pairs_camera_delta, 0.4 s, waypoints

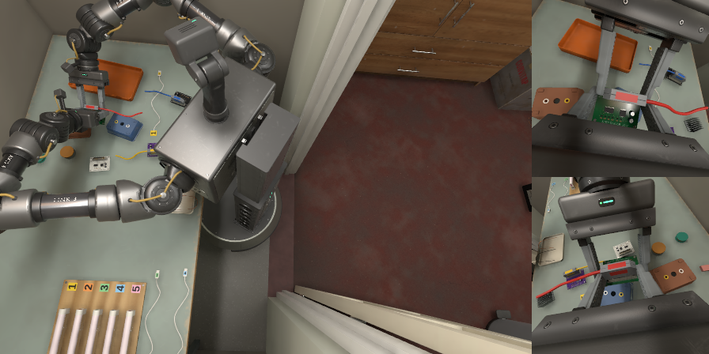R -613 -255 1032, -13 89 44, -99 -11 -8, 54. L -616 -237 1048, 4 -44 90, 99 12 1, 74. Base. Camera 1142, 8 -30 -95

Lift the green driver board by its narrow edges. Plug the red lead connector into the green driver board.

R: position x=-3 y=+2 z=+10 rotation rx=+0.5 ry=+7.0 rz=-0.2 grip=-10 | L: position x=-1 y=-1 z=-7 rotation rx=+0.7 ry=+0.7 rz=-1.0 grip=-10 | base forward=+0 left=+0 turn_left=+0.0
